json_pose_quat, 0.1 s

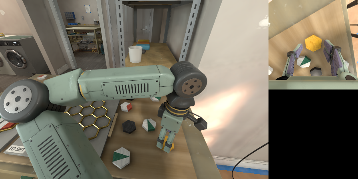R 487 -75 59, 0 0 -100, -91 41 0, 68. Base. Head 8 35. Camera 243 13 431, 81 12 -57, 15 -99 0
{"arm": {"position": [0.487, -0.075, 0.059], "rotation": [0.001, -0.542, 0.840, -0.001], "gripper": 0.068}, "base": [0.000, 0.000, 0.000], "head": [0.147, 0.605]}

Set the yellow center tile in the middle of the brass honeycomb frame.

{"arm": {"position": [0.487, -0.075, 0.045], "rotation": [0.001, -0.539, 0.842, -0.002]}}
